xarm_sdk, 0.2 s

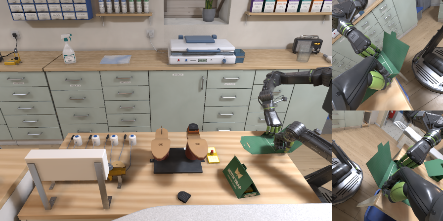R 369 -77 16, -10 -1 -99, -8 100 0, 0, tips 16 37 123, 23 48 125, 5 48 124, -12 48 121, -28 49 109. L 375 75 19, -10 1 -99, 12 99 0, 0, tips 14 -40 124, 17 -51 125, 4 -51 124, -13 -47 121, -27 -49 109. Base. Camera 1009 1003 789, -2 -87 -49, -100 2 0
right.set_servo_cartesian([368.8, -77.2, 15.7, -180.0, -5.8, -175.2])
right.set_gripper_position(0)
right.move_thumb(16.4, 36.5, 123.2)
right.move_index(22.6, 47.6, 124.7)
right.move_middle(4.8, 48.4, 123.6)
right.move_ring(-12.5, 48.0, 121.1)
right.move_little(-27.6, 49.2, 109.3)
left.set_servo_cartesian([375.0, 74.9, 18.7, -179.9, -6.0, 172.9])
left.set_gripper_position(0)
left.move_thumb(14.2, -39.8, 123.9)
left.move_index(16.7, -51.2, 125.5)
left.move_middle(4.1, -50.5, 124.3)
left.move_ring(-12.8, -47.2, 121.4)
left.move_little(-27.4, -49.0, 109.3)
base.move(0.0, 0.0, 0.0)

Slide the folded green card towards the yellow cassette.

right.set_servo_cartesian([351.3, -74.9, 22.5, -180.1, -6.1, -177.9])
right.move_thumb(17.1, 53.6, 116.7)
right.move_index(19.2, 35.1, 118.5)
right.move_middle(4.5, 46.4, 122.4)
right.move_ring(-12.3, 47.0, 120.5)
right.move_little(-27.5, 49.0, 109.3)
left.set_servo_cartesian([365.2, 77.1, 25.7, -180.0, -6.3, 176.9])
left.move_thumb(17.1, -59.7, 115.9)
left.move_index(19.8, -34.8, 118.4)
left.move_middle(4.2, -49.2, 123.9)
left.move_ring(-12.4, -45.6, 120.6)
left.move_little(-27.9, -48.5, 109.1)
